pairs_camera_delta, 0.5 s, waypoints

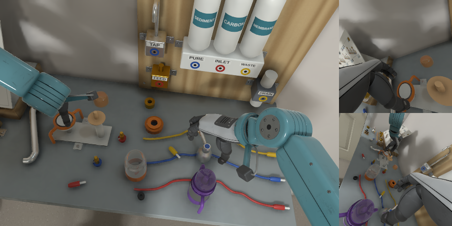R 89 81 635, -8 57 82, -71 -61 35, 75, tips 15 2 124, 21 92 125, 4 92 125. L -297 -6 734, -8 57 82, 52 72 -45, 72, tips 15 -3 124, 21 -91 125, 4 -91 125. Base. Camera 731, 8 -57 -82

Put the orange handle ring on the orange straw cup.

R: position x=+0 y=+0 z=-1 rotation rx=+0.0 ry=+0.1 rz=+0.1 grip=+1 thumb thumb_x=+0 thumb_y=-1 thumb_z=+0 index index_x=+0 index_y=+0 index_z=+0 middle middle_x=+0 middle_y=+0 middle_z=+0 | L: position x=-2 y=+0 z=+3 rotation rx=+0.3 ry=-2.3 rz=-3.3 grip=+1 thumb thumb_x=+0 thumb_y=+1 thumb_z=+0 index index_x=+0 index_y=+0 index_z=+0 middle middle_x=+0 middle_y=-1 middle_z=+0 | base forward=+0 left=+0 turn_left=+0.0
